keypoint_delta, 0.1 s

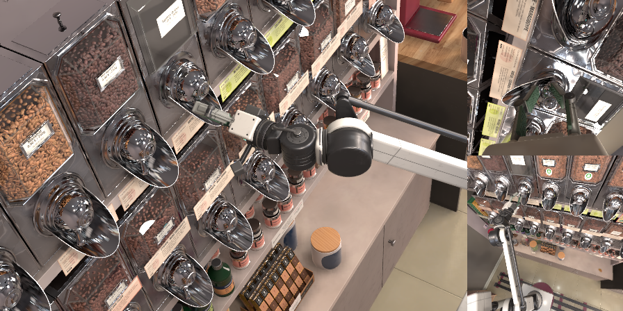R -224 1045 1083, -83 -1 55, -29 -85 -45, 28. Base. Camera 2857, -11 74 66, 99 14 0

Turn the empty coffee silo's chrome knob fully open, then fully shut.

R522496482501505503498497500
